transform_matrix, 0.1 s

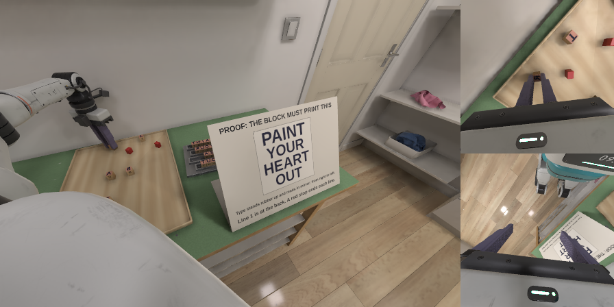R 343 -146 377, 0 0 -100, 0 100 0, 128. L 288 767 31, 0 1 -100, 36 -93 -1, 19. Base. Head 34 43. Camera 139 46 464, 61 41 -68, 56 -83 0
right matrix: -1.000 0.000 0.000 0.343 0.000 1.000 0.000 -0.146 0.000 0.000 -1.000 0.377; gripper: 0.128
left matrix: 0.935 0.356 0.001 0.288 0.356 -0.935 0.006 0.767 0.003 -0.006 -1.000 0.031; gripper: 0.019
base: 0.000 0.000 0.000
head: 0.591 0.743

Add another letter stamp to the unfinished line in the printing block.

left matrix: 0.935 0.356 0.002 0.288 0.356 -0.935 0.007 0.767 0.004 -0.006 -1.000 0.039; gripper: 0.000
head: 0.588 0.742
